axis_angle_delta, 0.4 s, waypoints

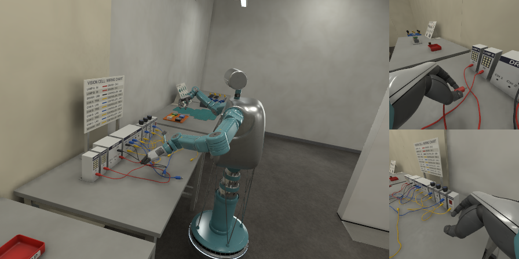R 516 -402 233, -23 63 -74, 94 34 1, 16, tips 15 25 125, 15 69 125, 6 43 74. L 482 453 102, 63 -16 -76, -24 -97 0, 0, tips 18 -37 124, 17 -58 125, 7 -45 63. Base. Camera 49 1510 694, 16 -94 -31, -97 -22 14

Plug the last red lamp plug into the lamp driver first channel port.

right position: 0.0 0.0 0.0; gripper: 1.6; thumb: 0.0 0.0 0.0; index: 0.0 -0.1 0.0; middle: 0.0 0.0 -0.1
left position: 7.2 2.7 -0.8; rotation: 0.03 0.05 1.00 8.2; thumb: 0.2 -2.9 -1.4; index: 0.4 2.7 -1.3; middle: 0.0 0.0 0.0
